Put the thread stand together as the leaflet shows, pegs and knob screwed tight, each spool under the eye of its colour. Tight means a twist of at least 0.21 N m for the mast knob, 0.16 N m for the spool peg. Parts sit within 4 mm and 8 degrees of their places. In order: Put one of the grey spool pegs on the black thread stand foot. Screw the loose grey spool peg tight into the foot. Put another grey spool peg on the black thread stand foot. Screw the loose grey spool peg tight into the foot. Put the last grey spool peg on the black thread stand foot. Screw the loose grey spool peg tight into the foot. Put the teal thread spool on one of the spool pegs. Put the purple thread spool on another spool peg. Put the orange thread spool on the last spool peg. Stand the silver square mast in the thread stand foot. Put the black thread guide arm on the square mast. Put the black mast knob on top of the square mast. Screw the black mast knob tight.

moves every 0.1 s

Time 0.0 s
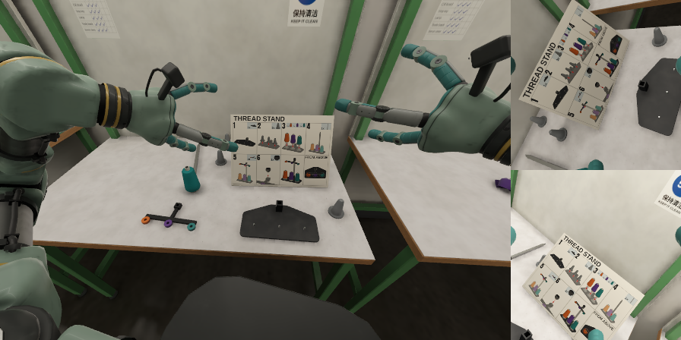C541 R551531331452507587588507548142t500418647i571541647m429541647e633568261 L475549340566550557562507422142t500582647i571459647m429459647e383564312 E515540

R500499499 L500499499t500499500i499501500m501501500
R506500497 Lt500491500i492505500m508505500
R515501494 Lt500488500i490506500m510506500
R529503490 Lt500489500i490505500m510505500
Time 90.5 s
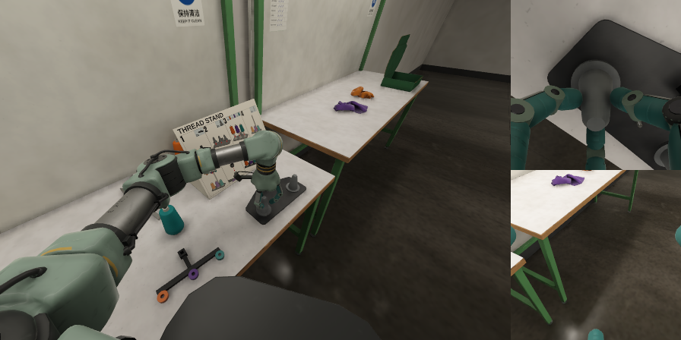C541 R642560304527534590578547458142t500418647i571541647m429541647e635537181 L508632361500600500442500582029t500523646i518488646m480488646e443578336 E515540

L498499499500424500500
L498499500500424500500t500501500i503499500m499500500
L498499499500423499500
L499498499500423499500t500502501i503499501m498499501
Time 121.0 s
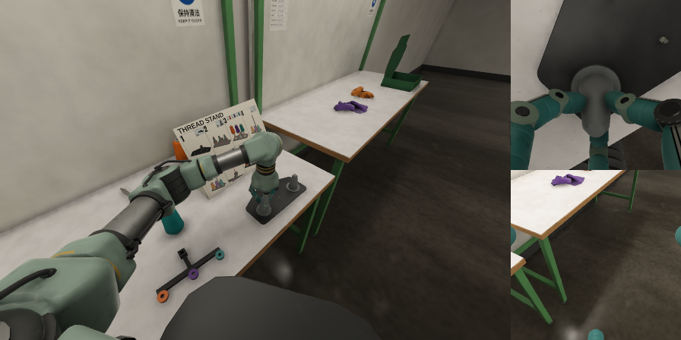C541 R642559305527534590578547458142t500418647i571541647m429541647e635537182 L508633362500600501584500554021t500517646i514489645m480493646e445586334 E515540

L500501497500516500500i489515491m521505490
L500501497500513500500
L500501497500511500500i490517491m522504490
L499499499500500500500
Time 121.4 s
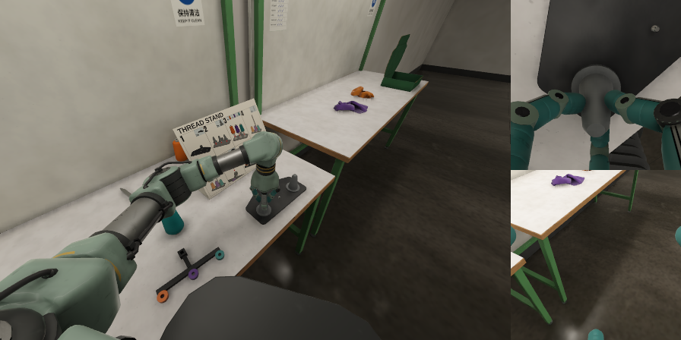C541 R642559305527534590578547458142t500418647i571541647m429541647e635537181 L508633362500600501592500540021t500517646i514489645m480493646e445587333 E515540

Li490518491m523503490
hold
hold
hold
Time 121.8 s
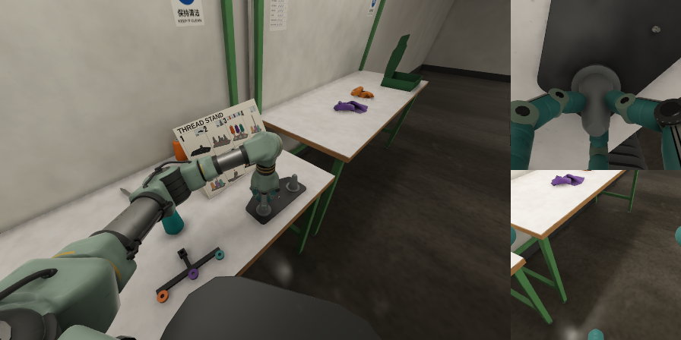C541 R642559305527534590578547458142t500418647i571541647m429541647e635537181 L508633362500600501590500543021t500517646i514490645m481493646e445586334 E515540

Lt500487494i489516492m521504491
Lt500493497i494507497m510502496
Lt500501500i499500500m500500501
Lt500502500i501499500m499499500
L499499499t500503500i503499500m498498500
Lt500503500i504499500m497498500
Lt500507500i506498500m496496500
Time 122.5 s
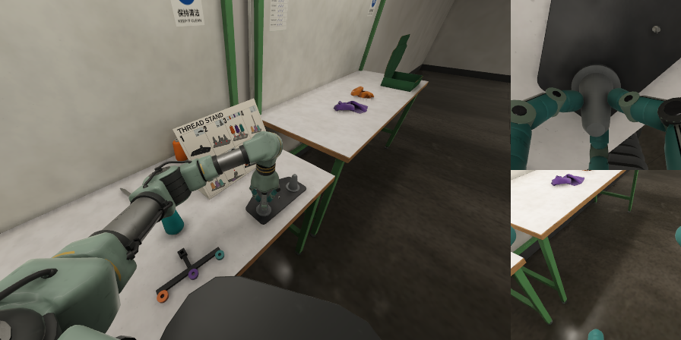C541 R642559305527534590578547458142t500418647i571541647m429541647e635537182 L508633362500600501591500543028t500521646i517488646m478491646e445586334 E515540

Li506498500m497496500
Lm500497500
Li503500501m501498500
hold
hold
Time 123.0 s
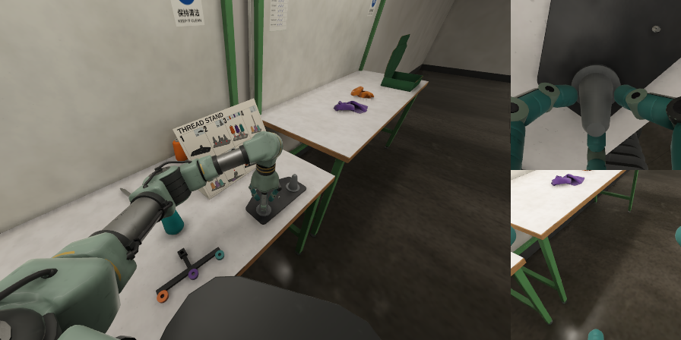C541 R642559305527534590578547458142t500418647i571541647m429541647e634537181 L508633362500600501591500542038t500527646i524486647m476487646e444586333 E515540

hold
L499496499
L499492499
L499482499
L498471499
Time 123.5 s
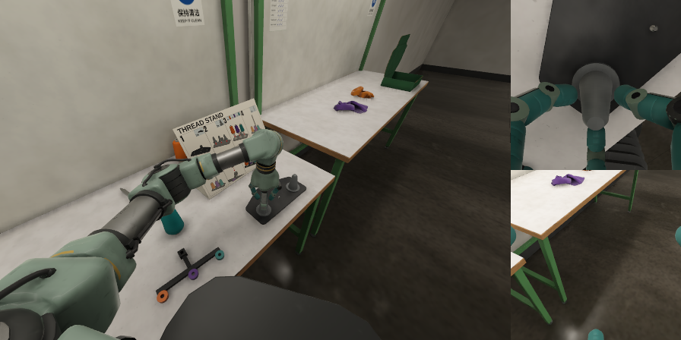C541 R642559305527534590578547458142t500418647i571541647m429541647e634537181 L508630362500600501591500542038t500527646i524486647m476487646e444585334 E515540

L490461497505494498500
L477456492512486495500
L464457487520477491500
L453461483525470489500
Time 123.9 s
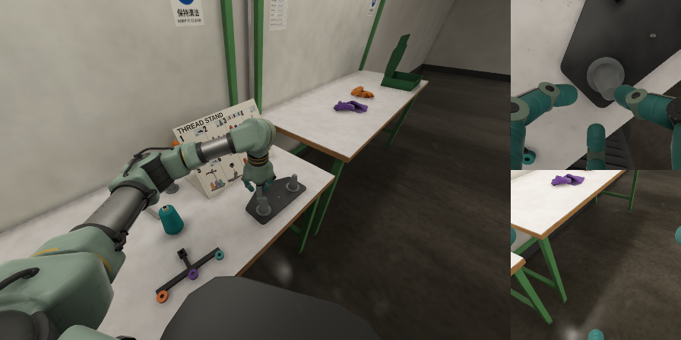C541 R642560304527534590578547458142t500418647i571541647m429541647e634537181 L501618360504599515583489555038t500527646i524486647m476487646e435577335 E515540

L447466482528466487500e431487486
L443470482528463485500
L440475486527462482500
L435480490526460480500
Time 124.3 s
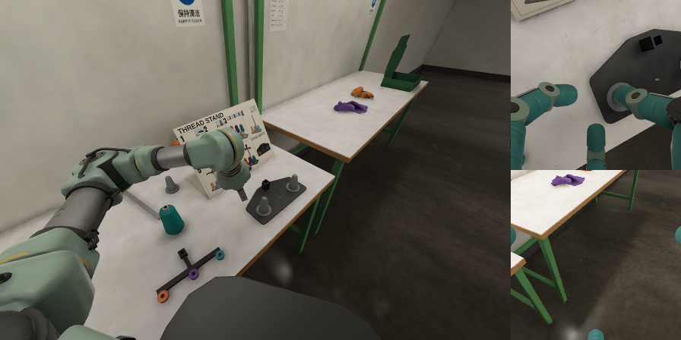C541 R642560305527534590578547458142t500418647i571541647m429541647e635537182 L485609357507589546553458573038t500527646i524486647m476487646e415573331 E515540

L430486496522461477500
L427492502518462475500
L426496507514463472500
L425498510510465471500
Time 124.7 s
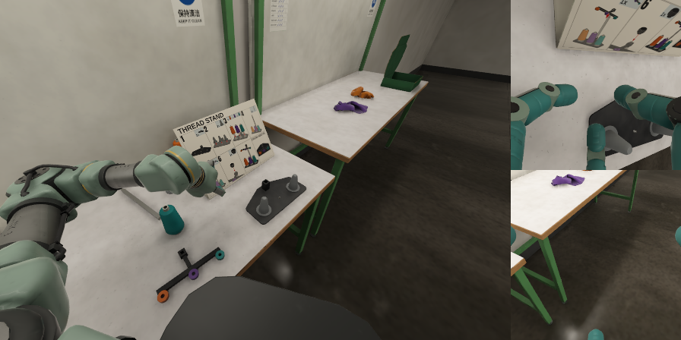C541 R642560305527534590578547458142t500418647i571541647m429541647e635538182 L463606358507576565506435576038t500527646i524486647m476487646e393574317 E515540

L427498516506465471500
L429498524502466471500
L434498533498466471500
L438498541495467470500
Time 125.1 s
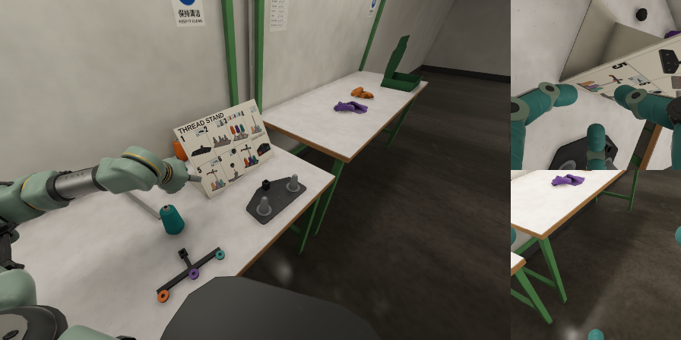C541 R642560305527534590578547458142t500418647i571541647m429541647e635538182 L442606366505573568459439568038t500527646i524486647m476487646e375571300 E515540

L441498546493467471500
L442497549491466472500
L443498550487465474500
L445499549483464475500
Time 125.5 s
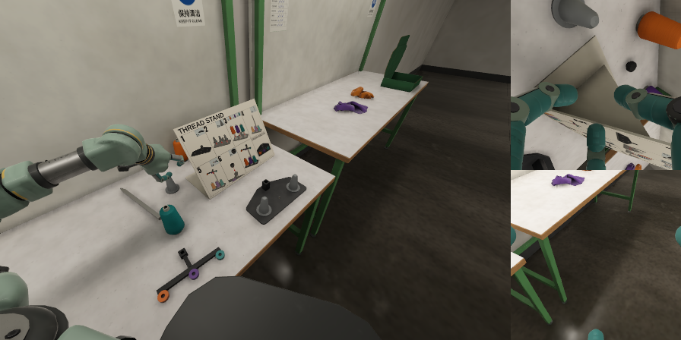C541 R642560305527534590578547458142t500418647i571541647m429541647e635538182 L424606381504579561422463551038t500527646i524486647m476487646e372567295 E515540

L452503543477465479500
L463509534472468484500
L476514524467473490500
L487517515465478495500
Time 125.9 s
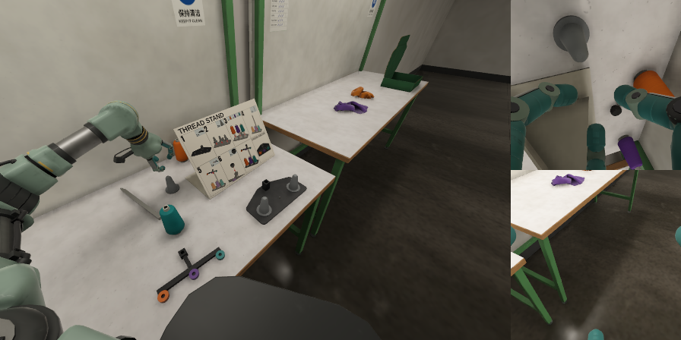C541 R642560305527534590578547458142t500418647i571541647m429541647e635538182 L412610391502593536405491528038t500527646i524487647m476487646e380568305 E515540

L494516508467483498500
L498513504472488499500
L499510501479491500500
L499507500484494500500
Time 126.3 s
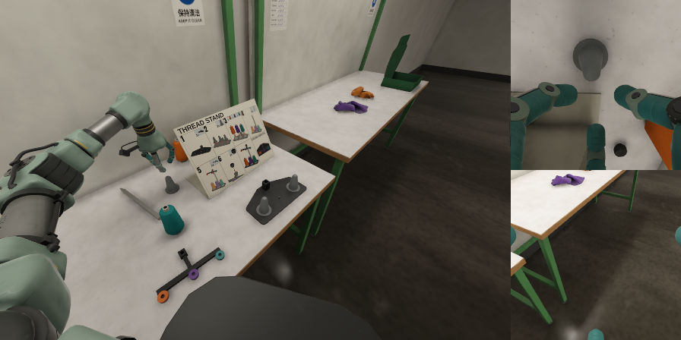C541 R642560305527534590578547458142t500418647i571541647m429541647e635537181 L411615392500600507401499516038t500527646i524487647m476487646e393567319 E515540

L499504499490496500500
L500502499
L500500499
hold
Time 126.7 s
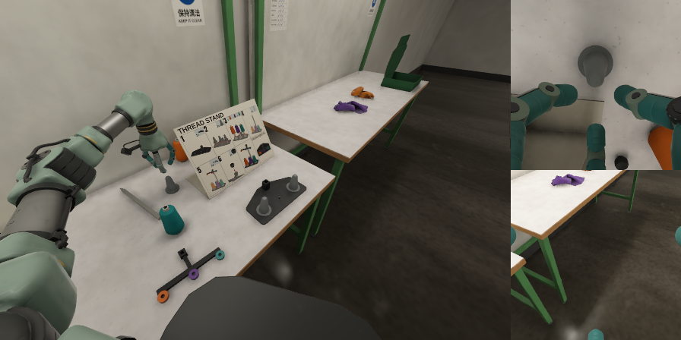C541 R642559304527534590578547458142t500418647i571541647m429541647e635537181 L411616392500600500401500514038t500527646i524487647m476487646e398566323 E515540

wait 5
L501499499
hold
hold
hold
L500499498
L499504498
L499511498
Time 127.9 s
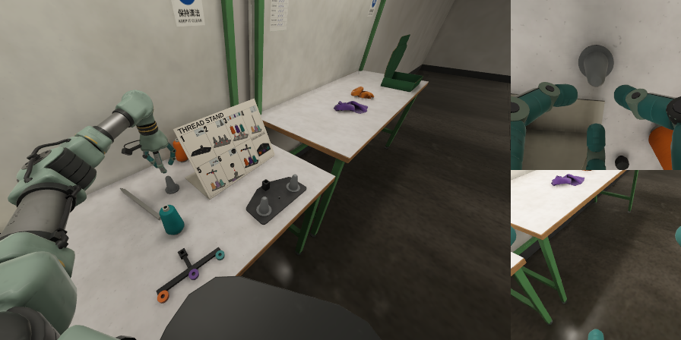C541 R642560305527534590578547458142t500418647i571541647m429541647e635537181 L411616392500600501401500514038t500527646i524487647m476487646e398566323 E515540

L499521498
L499530498
L499535498
L499534499500500500500
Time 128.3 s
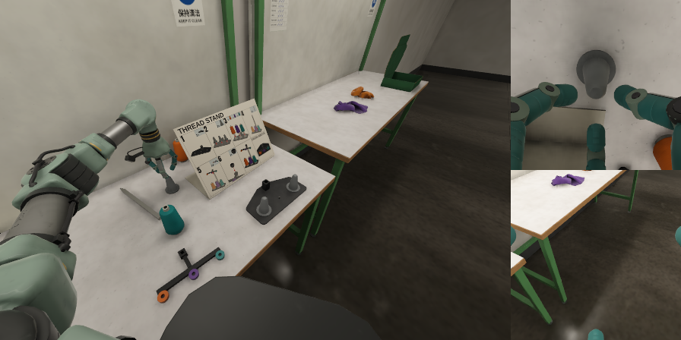C541 R642560305527534590578547458142t500418647i571541647m429541647e635537181 L411624392500600500401500514038t500527646i524487647m476487646e398570322 E515540

L500529499
L500523499
L500516498
L499511498
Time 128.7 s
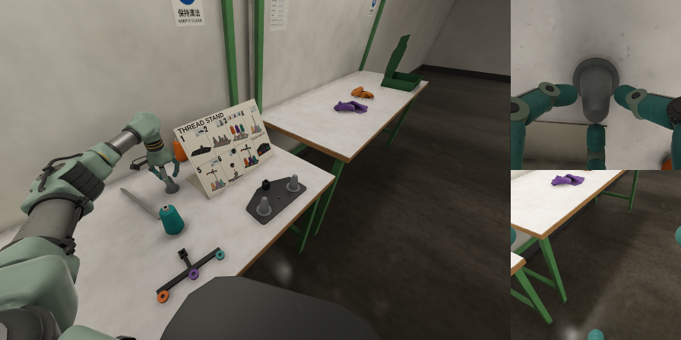C541 R642560305527534590578547458142t500418647i571541647m429541647e635537181 L411633392500600500401500514038t500527646i524487647m476487646e399574322 E515540

L500506499
hold
hold
hold
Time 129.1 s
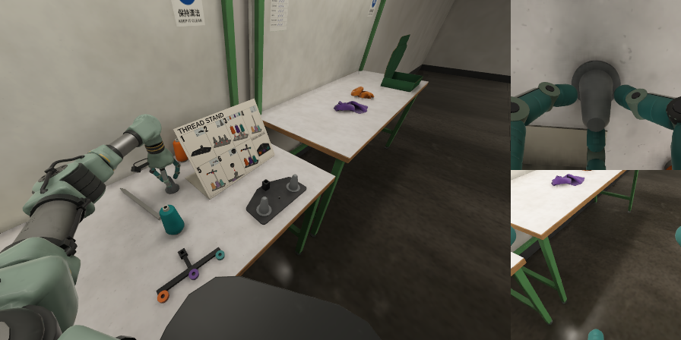C541 R642560305527534590578547458142t500418647i571541647m429541647e635537181 L411635392500600500401500514038t500527646i524487647m476487646e400575322 E515540

hold
Lt500496500i496502500m504502500
hold
Lt500496500i495503500m504502500
Lt500496500i495503500m504502500
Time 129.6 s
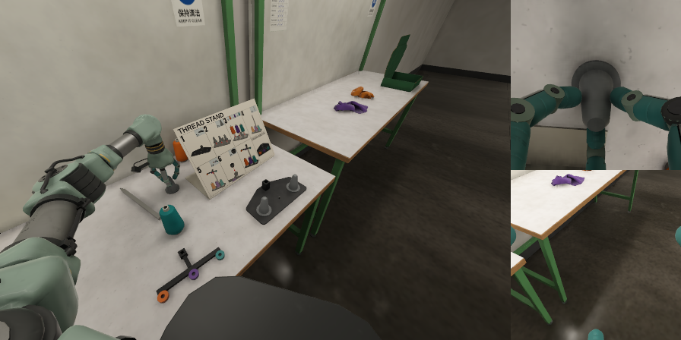C541 R642560305527534590578547458142t500418647i571541647m429541647e635537181 L411635392500600500401500514029t500523646i519489647m480489646e400575322 E515540

Lt500496500i495503500m504502500
Lt500496500i495503500m504502500
Lt500501500i500500499m504502500
Lt500498499i495503498m503502499
Lt500491497i488507494m510506495
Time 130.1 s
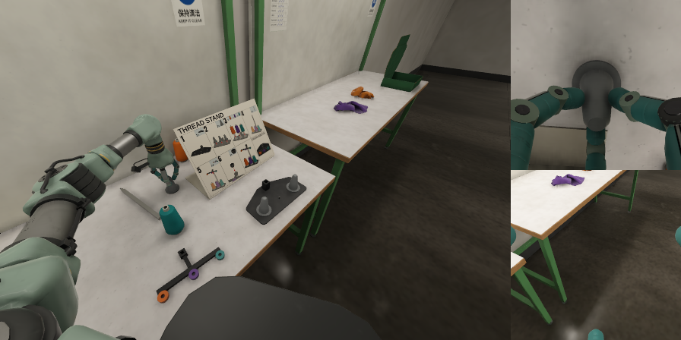C541 R642560305527534590578547458142t500418647i571541647m429541647e635538181 L411635392500600500401500514023t500521646i517490647m483491647e400575322 E515540

Lt500488495i484509492m512507493
L499496499m512507493
L499492498i486508493
L501483497500499500500i487508493
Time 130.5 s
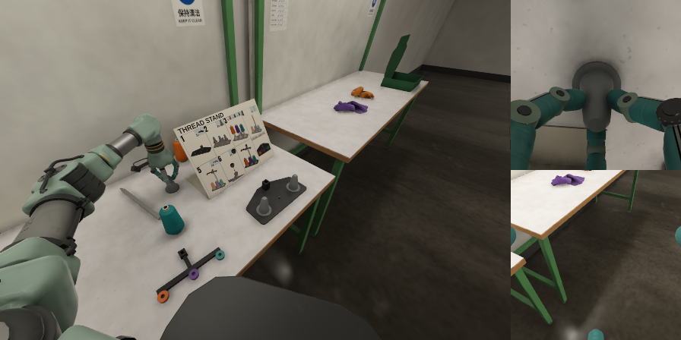C541 R642560305527534590578547458142t500418647i571541647m429541647e635537181 L411634392500600500401500514021t500519646i516491647m484491646e400575322 E515540

L503473495500496500500
L511465487500487500500
L521459475500475500500
L531458464500464500500
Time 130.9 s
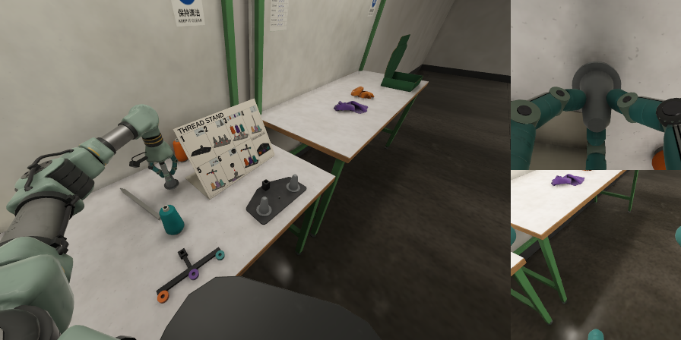C541 R642560304527534590578547458142t500418647i571541647m429541647e635537181 L415624388500600501400500499021t500519646i516491647m484491646e396571320 E515540

L536457456499457500500i486509492m513507493
L539458453499454500500t500488495i484510491m515508492
L542458452499452499500t500486494i482511490m517509491
L548463459499449499500t500486493i482512489m518510490
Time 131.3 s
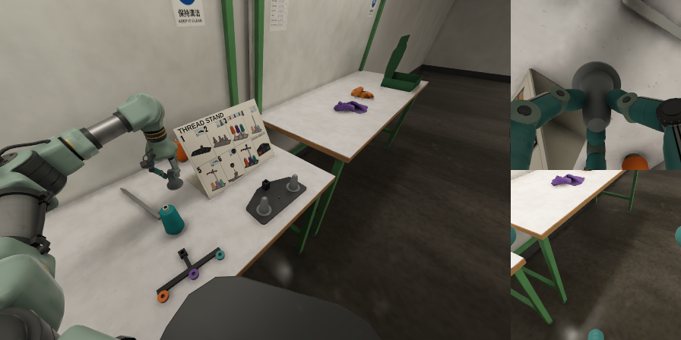C541 R642559305527534590578547458142t500418647i571541647m429541647e635538182 L427611374500600501412500453021t500519646i516491646m484491646e389563316 E515540

L556471470499446499500
L564482484499444499500
L570491496499443500500
L573497504499445500500
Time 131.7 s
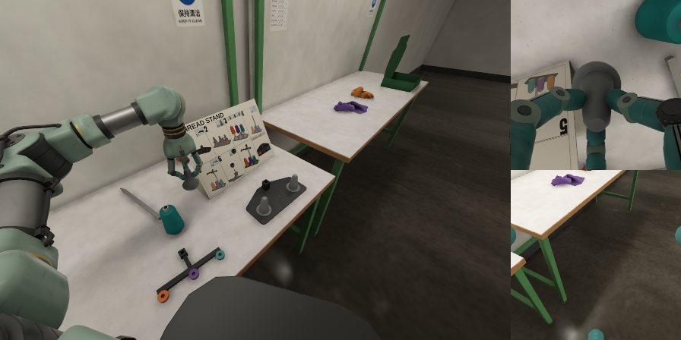C541 R642560305527534590578547458142t500418647i571541647m429541647e635538182 L446606370500600500453500412021t500519646i516491646m484491646e394556320 E515540

L574500508499446500500
L574501509500452499500
L573500510501459499500
L573499510501468500500
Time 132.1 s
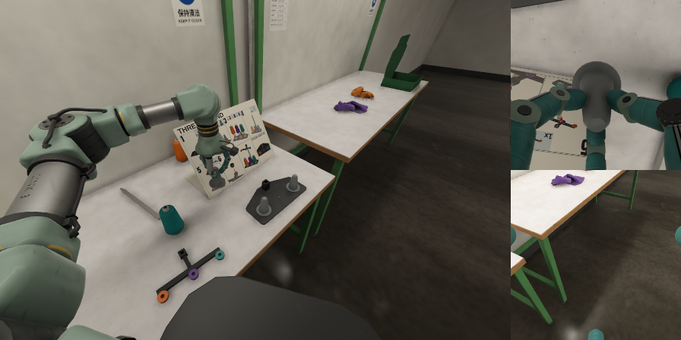C541 R642560305527534590578547458142t500418647i571541647m429541647e635537181 L469606372500600500501500400021t500519646i516491646m484491646e410551330 E515540

L573499510501475500500
L573498510500480500500
L573498510500482499500
L573499510501483499500
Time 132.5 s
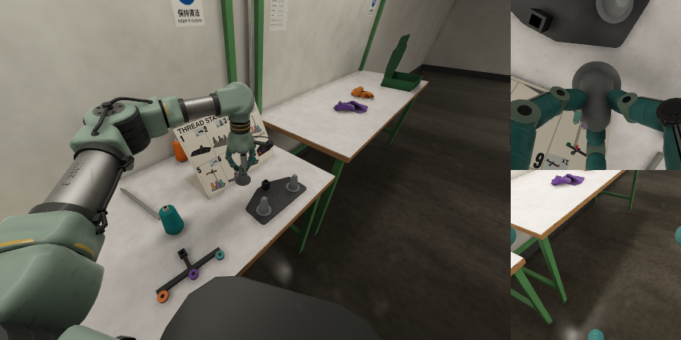C541 R642560304527534590578547458142t500418647i571541647m429541647e635537181 L492606376499600499524499403021t500519646i516491646m484491646e431547336 E515540

L573500509501482499500t500490496i487508493m512507494
L570508507501479500500t500489495i485509492m514508493
L565520504501474500500t500487494i483510490m516509491
L555533500501470500500t500486493i482511489m518510490
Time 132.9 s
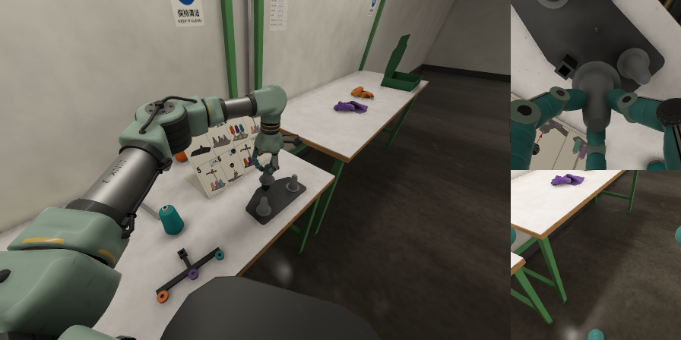C541 R642560304527534590578547458142t500418647i571541647m429541647e634537181 L513610378499600499546500411021t500519646i516491646m484491646e453547338 E515540

L541542496501468500500
L527543494501470499500
L516537494501475499500
L509529494501481499500
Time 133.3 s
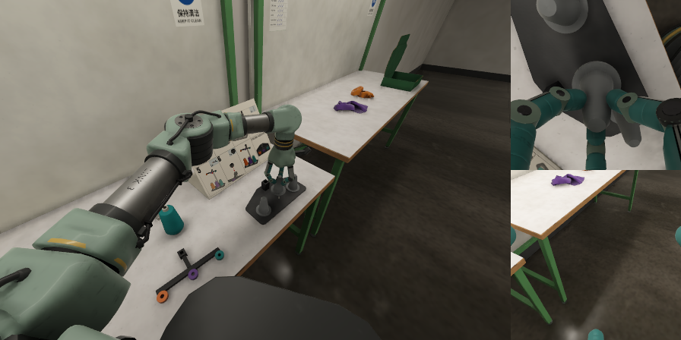C541 R642560304527534590578547458142t500418647i571541647m429541647e634537181 L522622377500600500571500429021t500519646i516491646m484491646e464554337 E515540

L505521495500487500500t500488495i485510492m515508492
L502514496500491500500t500490496i488508494m512507494
hold
Li487508493
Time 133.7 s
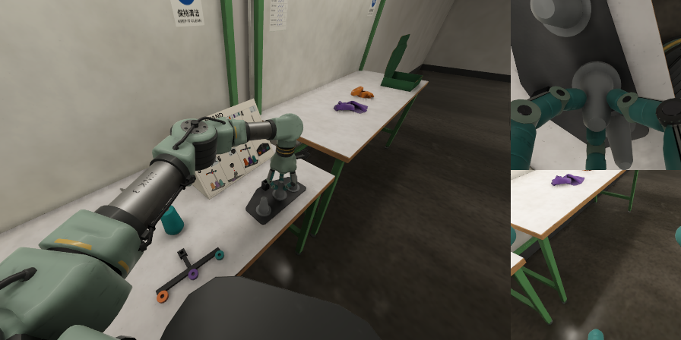C541 R642560304527534590578547458142t500418647i571541647m429541647e634537181 L524627376499600500577500437021t500519646i516491647m484491646e466557337 E515540

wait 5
L498498499
hold
hold
hold
L499503499
L499507500
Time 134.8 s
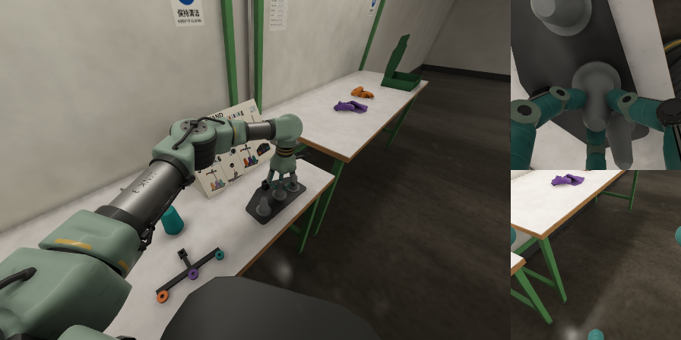C541 R642560304527534590578547458142t500418647i571541647m429541647e634537181 L524627376500600500578500437021t500519646i516491647m484491646e466557337 E515540

L499510500
L499510500
L499508500
L499506499
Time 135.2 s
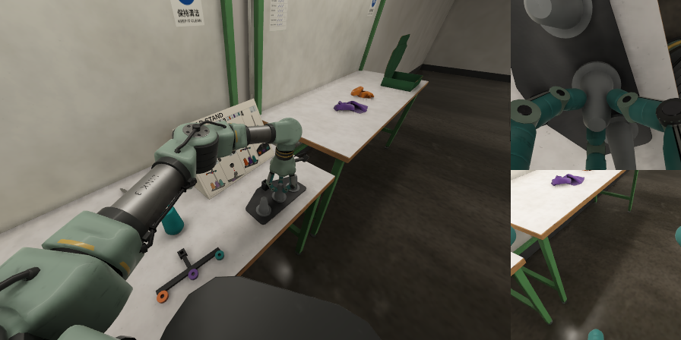C541 R642560304527534590578547458142t500418647i571541647m429541647e634537181 L524631377500600500578500437021t500519646i516491647m484491646e467559337 E515540

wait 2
L499500499t500488494i486510492m514508492
Lt500490495i488509493m512507493
Lt500489495i487509493m513507493
Lt500487495i485510492m515508492
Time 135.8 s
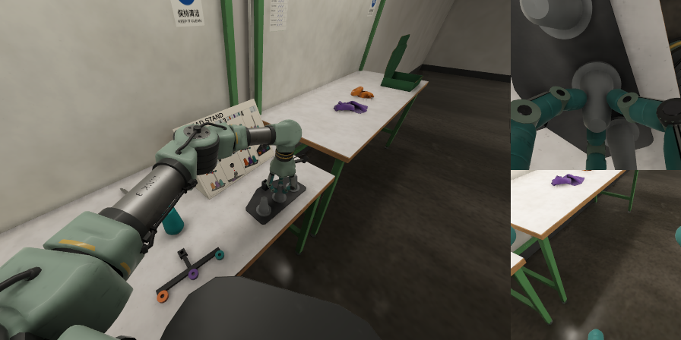C541 R642560305527534590578547458142t500418647i571541647m429541647e634537181 L524632377500600500578500437021t500519646i516491646m484491646e467560337 E515540

L499500499500504500500t500485493i482511490m518510490
L499500499500523500500
L499500499500545500500
L499500499500563500500i483512490
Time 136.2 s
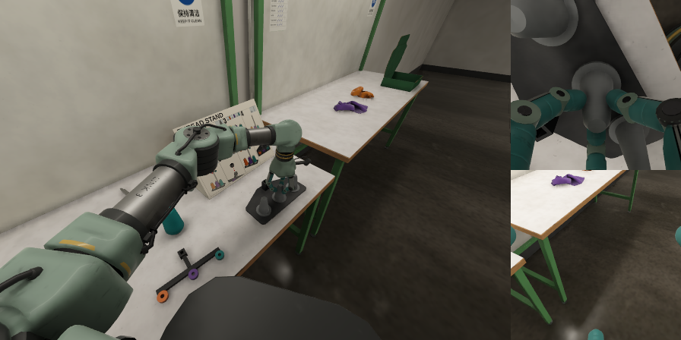C541 R642560305527534590578547458142t500418647i571541647m429541647e634537182 L524632377500600500559500419021t500519646i515491646m484491646e467561337 E515540

L499500499500572500500
L499501499500576499500
L499501499500578500500
L499501499500578500500
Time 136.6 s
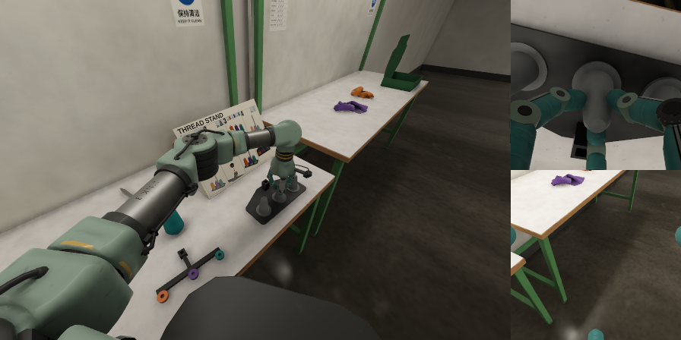C541 R642560305527534590578547458142t500418647i571541647m429541647e634537182 L524632377500600500484500401021t500519646i515491646m484491646e466565337 E515540

L499501498500578500500
L499501498500578500500
L499501498500578500500
L498501498500578500500
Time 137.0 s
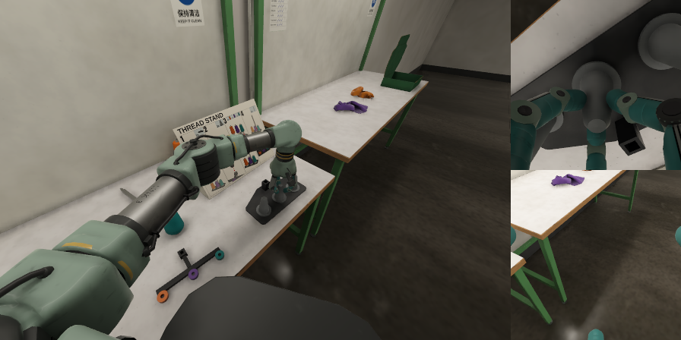C541 R642560305527534590578547458142t500418647i571541647m429541647e634537182 L524632377500600500417500444021t500519646i515491646m484491646e466569336 E515540

L498501498500578500500
L498501498500578500500
L498501499500578500500
L498501499500578500500
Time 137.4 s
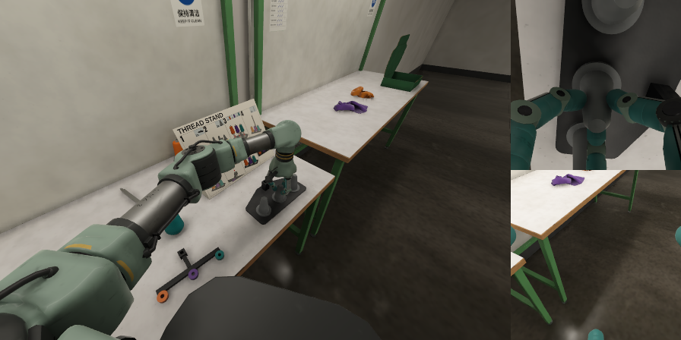C541 R642560305527534590578547458142t500418647i571541647m429541647e634537182 L524632376500600500403500522021t500519646i515491646m484491646e466572336 E515540

L498501499500578500500
L498501499500578500500
L498501499500577500500
L498501499500577500500
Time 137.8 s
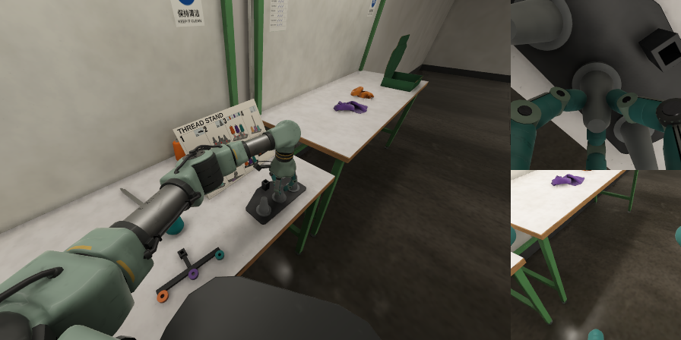C541 R642560305527534590578547458142t500418647i571541647m429541647e634537182 L524632377500600500450500586021t500519646i515491646m484491646e467575335 E515540

L498501499500578500500
L498501499500578500500i484513490m519509490
L498501500500578500500
L498501500501578500500
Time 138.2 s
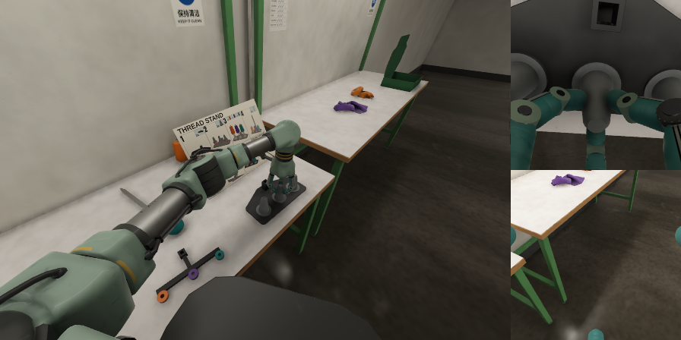C541 R642560305527534590578547458142t500418647i571541647m429541647e634538182 L524632377500600500529500596021t500519646i516491646m484491646e468578334 E515540

L498501500501578500500
L498501500500578500500
L498501500500574500500
L498501500500555500500
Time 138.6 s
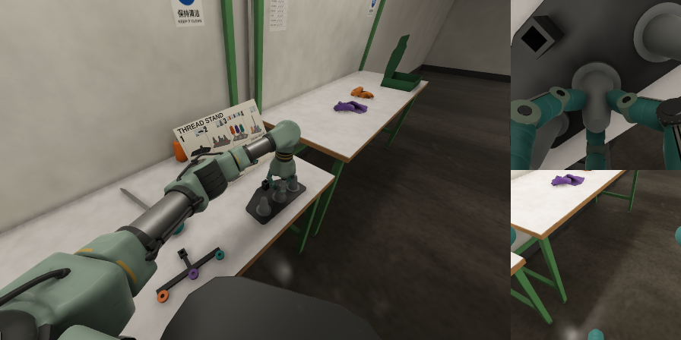C541 R642560305527534590578547458142t500418647i571541647m429541647e635538182 L524632377500600500589500546021t500519646i515491646m484491646e469580333 E515540

L498501500500533500500
hold
hold
hold
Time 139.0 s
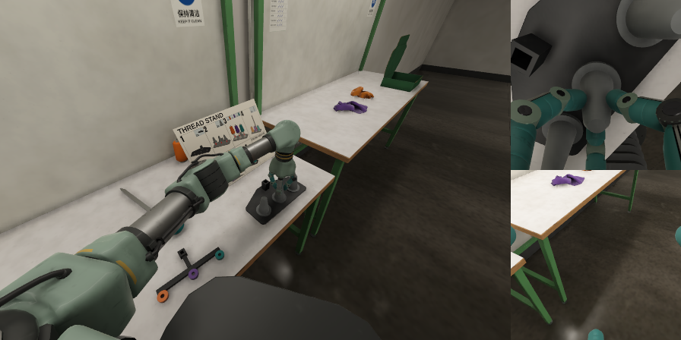C541 R646561306527534590578547459142t500418647i571541647m429541647e640539183 L528633378500600500596500529021t500519646i515491646m484491646e473582334 E515540

hold
L499500499t500489495i488510493m514508492
L499499499500499500500t500496499i496503498m505503498e501496501
L499499499500497500500t500501500i501500500m499500500
L499498499500493500500t500502500i502499500m498499500
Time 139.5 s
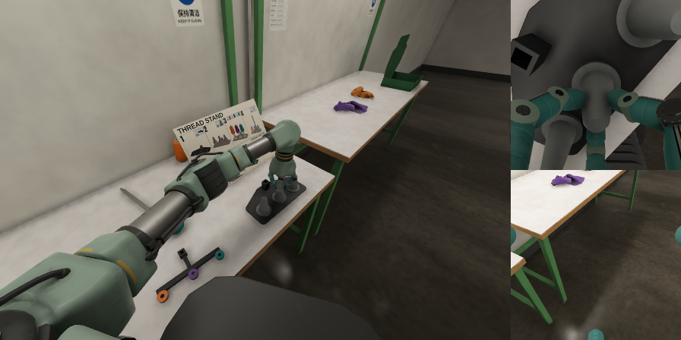C541 R642560305527534590578547458142t500418647i571541647m429541647e635538182 L524632377500600500596500529024t500520646i517490647m482490646e469580333 E515540

L499498499500482500500t500503500i502499500m498498500
L499498499500470500500t500504500i503498500m497498500
L499498499500453500500t500504500i505497500m496498500
L498498499501440500500
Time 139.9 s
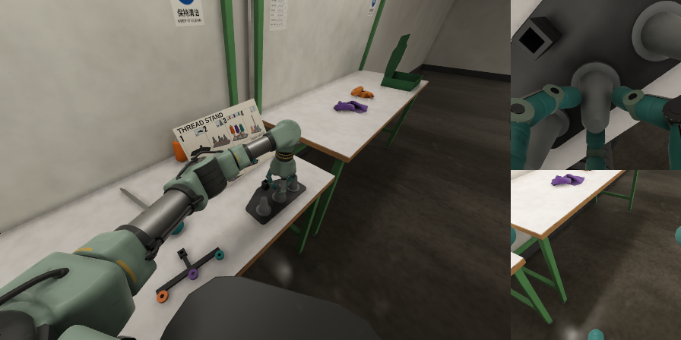C541 R642559304527534590578547458142t500418647i571541647m429541647e634537181 L524632376500600499581501559033t500525646i521488647m479488646e468579333 E515540

L498498499501430500500
L498498499501426500500
L499499499500424500500
L499498499500424500500
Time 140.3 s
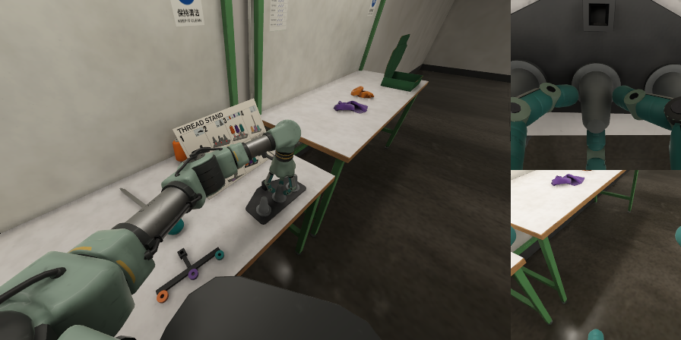C541 R642559304527534590578547458142t500418647i571541647m429541647e634537181 L524632377499600500517500599035t500525646i523487647m478487646e467577334 E515540

L499498499500424500500
L499498499500424500500
L499499498500423499500
L499499499500423500500
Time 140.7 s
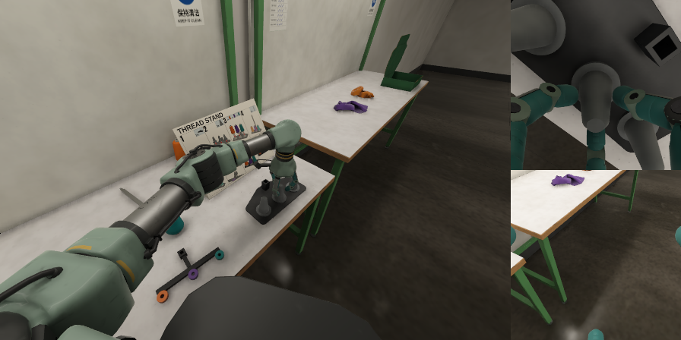C541 R642559304527534590578547458142t500418647i571541647m429541647e634537181 L524632377500600500440500580035t500525646i523487647m478487646e467575335 E515540

L498498499500423500500
L498498499500424500500
L499499499500424500500
L499499499500424500500
